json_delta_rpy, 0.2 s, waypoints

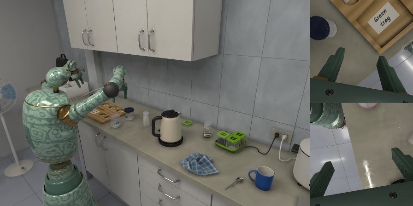R 468 -183 284, -8 5 -100, 98 17 -7, 100. L 419 453 274, 26 -1 -96, -74 -64 -19, 56. Base. Camera -232 -1469 818, 58 72 -37, 77 -64 -3

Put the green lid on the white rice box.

{"right": {"position": {"x": -0.1, "y": 1.1, "z": 0.1}, "rotation": {"roll": -0.1, "pitch": 0.0, "yaw": 0.0}}, "left": {"position": {"x": -0.2, "y": 1.0, "z": -0.3}, "rotation": {"roll": -0.1, "pitch": 0.0, "yaw": 0.0}}, "base": {"forward": -10.5, "left": -34.7, "turn_left": -2.7}}
